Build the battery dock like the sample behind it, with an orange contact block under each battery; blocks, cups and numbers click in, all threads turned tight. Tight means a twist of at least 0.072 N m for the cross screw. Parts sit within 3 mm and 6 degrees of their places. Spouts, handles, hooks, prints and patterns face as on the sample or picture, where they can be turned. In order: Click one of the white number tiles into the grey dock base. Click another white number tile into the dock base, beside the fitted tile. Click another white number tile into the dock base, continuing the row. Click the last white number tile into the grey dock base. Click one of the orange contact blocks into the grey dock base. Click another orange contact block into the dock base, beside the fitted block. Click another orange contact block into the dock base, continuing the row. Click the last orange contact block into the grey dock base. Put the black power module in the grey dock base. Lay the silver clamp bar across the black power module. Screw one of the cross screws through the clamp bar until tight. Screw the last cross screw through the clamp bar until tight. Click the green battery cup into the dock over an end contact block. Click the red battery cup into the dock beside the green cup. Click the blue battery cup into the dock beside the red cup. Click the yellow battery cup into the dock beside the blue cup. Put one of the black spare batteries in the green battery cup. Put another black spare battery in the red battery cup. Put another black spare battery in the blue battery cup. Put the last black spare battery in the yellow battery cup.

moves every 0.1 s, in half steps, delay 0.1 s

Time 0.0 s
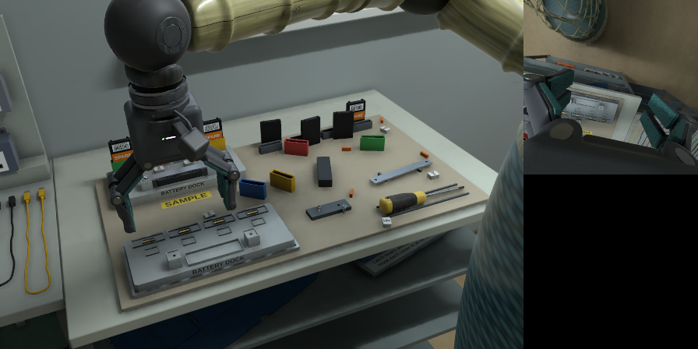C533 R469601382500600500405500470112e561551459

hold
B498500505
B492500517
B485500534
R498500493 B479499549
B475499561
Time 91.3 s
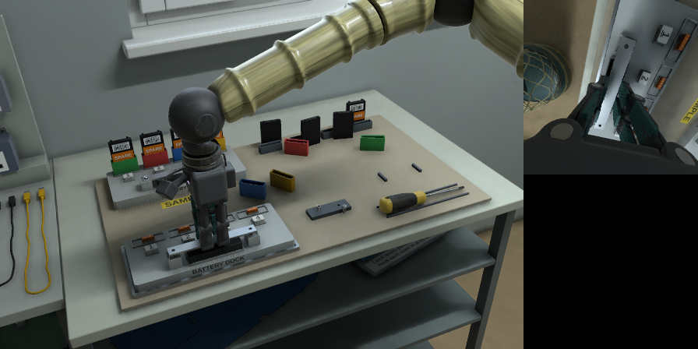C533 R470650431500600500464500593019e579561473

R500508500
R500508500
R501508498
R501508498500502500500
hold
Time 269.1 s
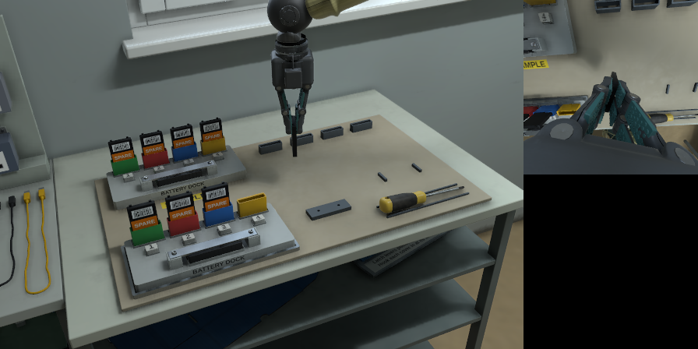C533 R507628491500600500599500488009e618529472

R452484424499568502500
R450486425499568502500
R450490425500568500500
R452494425500568500500
R457504434500568500500
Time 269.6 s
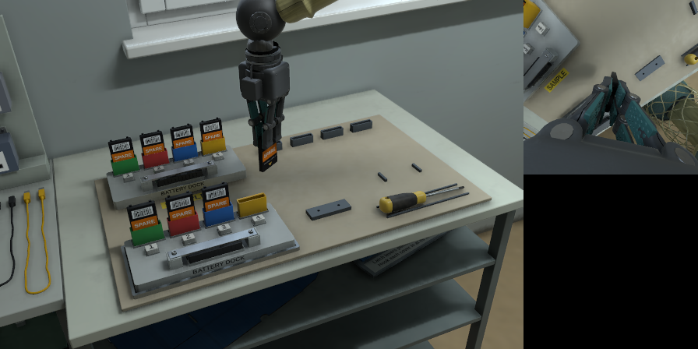C533 R492625468500600500568500427009e601517459

R465514446500566500500
R479522466500548500500
R491522486499528502500
R499514497499512502500
hold
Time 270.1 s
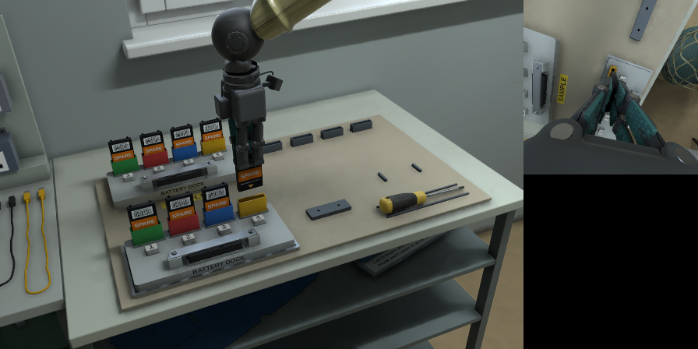C533 R487630460500600500536500407009e592514451

hold
hold
R500500500
R502506501
R503510499
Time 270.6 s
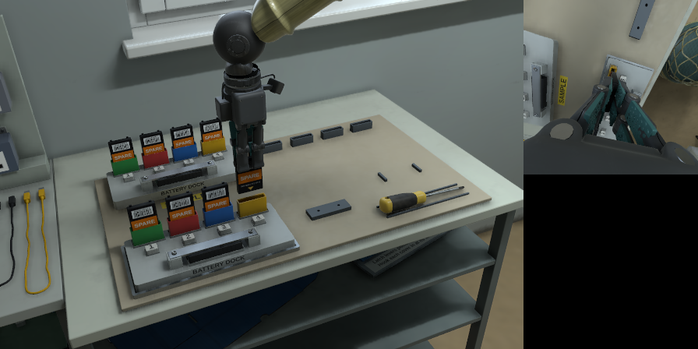C533 R487630460500600500536500407009e592514452

R501510498
R498508499
R498510499
R500510500
R500510500
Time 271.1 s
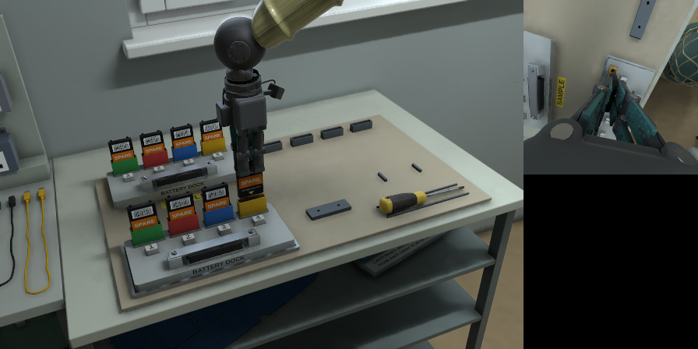C533 R487633460500600500536500407009e591515452

R500510500
R500510500
R500510500
R500510500
R501512498
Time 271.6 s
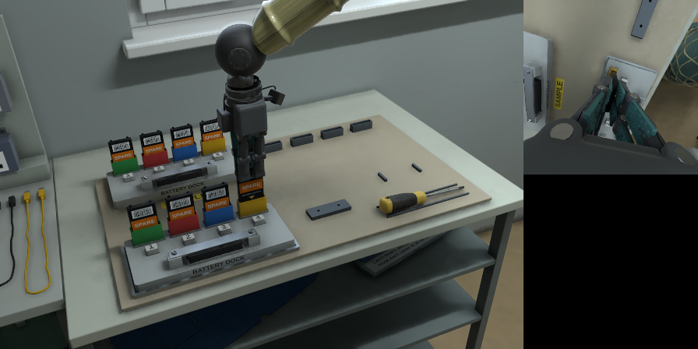C533 R487636461500600500536500407009e590516453

R501510498
R500508500
R500508500
R500510500
R500510500
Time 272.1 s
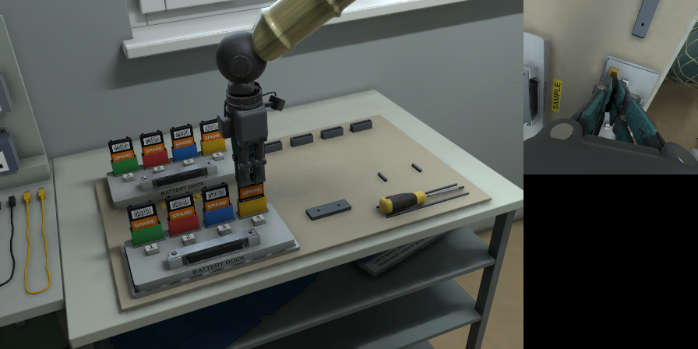C533 R487639461500600500536500407009e589517453

R501510498
R501510498
R500508500
hold
hold
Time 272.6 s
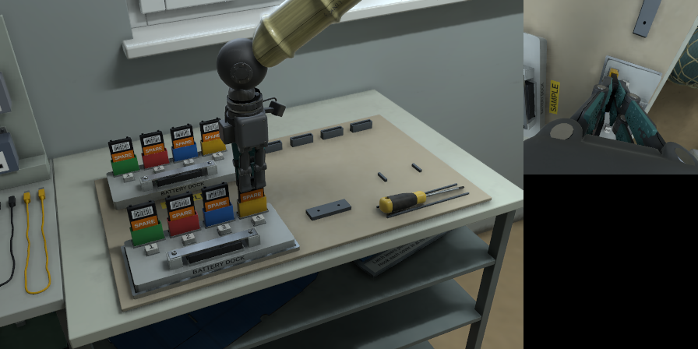C533 R487641461500600500536500407009e588518453

R498500499
R498498499500502500510
R499498497500502500509
R501498498500500500500
hold
R500496500
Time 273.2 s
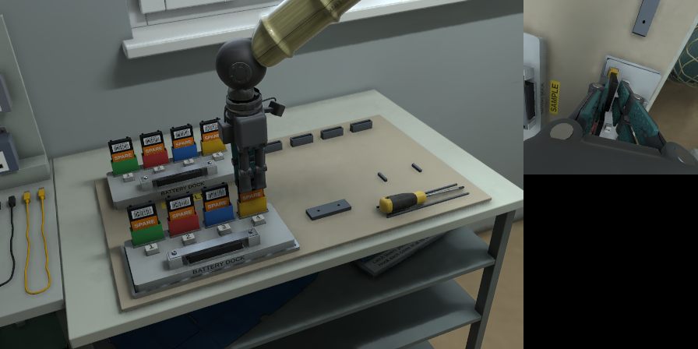C533 R487641460500600500536500407018e588518453

R500482500
R504464501
R522442509
R547432518500500500540
R579442529500500500540
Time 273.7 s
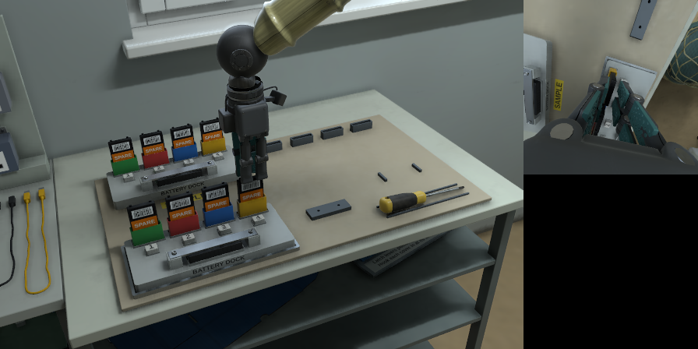C533 R491632462500600500536500407018e597512452

R600462536500500500540
R603478540498500499527
R595488537
R578502530
R560514521
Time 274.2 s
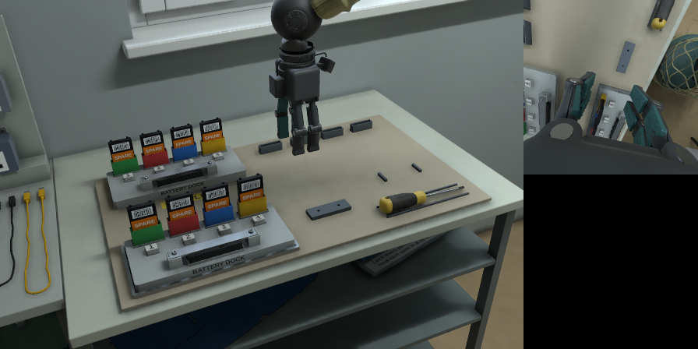C533 R515624471499600500536500407061e621508456

R534522513501500498500
R513522505
R502514501
hold
hold
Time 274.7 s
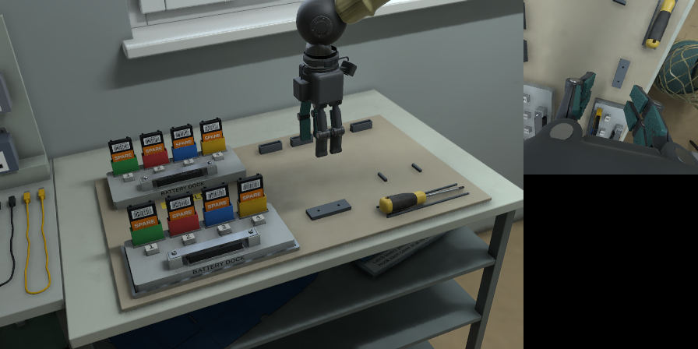C533 R522628474500600500536500407061e624509458

hold
R500500500
hold
hold
hold
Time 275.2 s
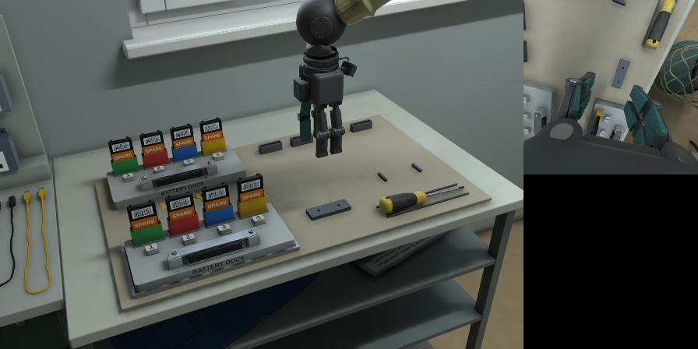C533 R522628474500600500536500407061e624509457

hold
hold
hold
hold
hold
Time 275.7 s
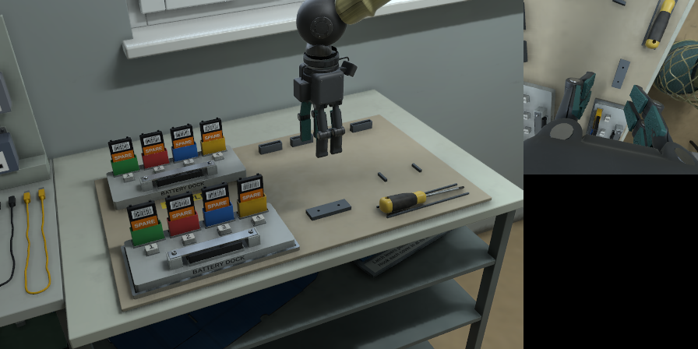C533 R522628474500600500536500407061e624509458

done
